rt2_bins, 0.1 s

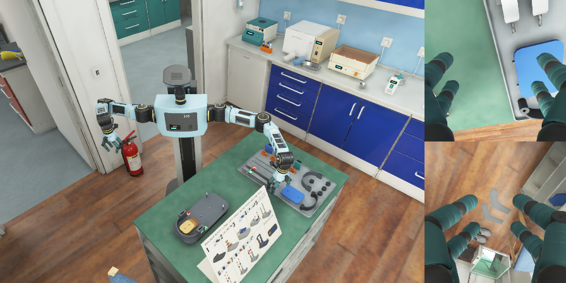R 252 -400 175, 0 0 -100, 26 97 0, 37, tips 19 -26 131, 19 27 131, -19 27 131, -19 -27 131. L 488 551 99, -1 -1 -100, -51 86 0, 91, tips 19 54 131, 19 -53 131, -19 -53 131, -19 53 131. Base. Camera 1458 184 1314, -74 0 -67, 1 100 -1

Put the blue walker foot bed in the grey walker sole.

0 128 128 128 128 128 128 170 128 128 128 128 128 128 128 128 128 128 128 128 124 141 120 128 128 139 48 128 128 128 128 128 128 128 128 128 128 128 128 128 128 128
